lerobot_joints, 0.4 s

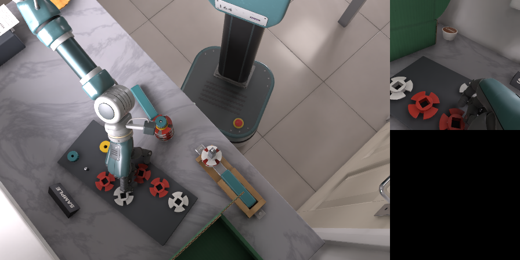R joints 100 50 -121 115 -137 38 -75, 543 -67 16, 1 43 -90, 100 -4 -1, 33, tips 15 13 110, 15 80 110, 6 44 74, -10 41 65, -22 39 59. Torso joints 636. Camera 609 119 981, -23 -11 -97, -40 92 -1
{"j1.pos": 100.4, "j2.pos": 49.7, "j3.pos": -121.2, "j4.pos": 115.5, "j5.pos": -137.4, "j6.pos": 37.5, "j7.pos": -75.5, "grip.pos": 35, "thumb_x.pos": 15.4, "thumb_y.pos": 13.4, "thumb_z.pos": 109.6, "index_x.pos": 15.5, "index_y.pos": 80.0, "index_z.pos": 110.1, "middle_x.pos": 6.4, "middle_y.pos": 43.6, "middle_z.pos": 74.0, "ring_x.pos": -10.3, "ring_y.pos": 40.7, "ring_z.pos": 65.4, "little_x.pos": -21.5, "little_y.pos": 38.6, "little_z.pos": 59.2, "t1.pos": 636.1}

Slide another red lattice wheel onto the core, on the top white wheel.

{"j1.pos": 99.7, "j2.pos": 49.7, "j3.pos": -121.0, "j4.pos": 115.4, "j5.pos": -138.3, "j6.pos": 37.5, "j7.pos": -75.1, "grip.pos": 33, "thumb_x.pos": 15.9, "thumb_y.pos": 15.4, "thumb_z.pos": 108.1, "index_x.pos": 15.9, "index_y.pos": 77.5, "index_z.pos": 108.6, "middle_x.pos": 6.4, "middle_y.pos": 43.1, "middle_z.pos": 73.9, "ring_x.pos": -10.3, "ring_y.pos": 40.8, "ring_z.pos": 65.1, "little_x.pos": -20.7, "little_y.pos": 38.8, "little_z.pos": 58.9, "t1.pos": 636.0}
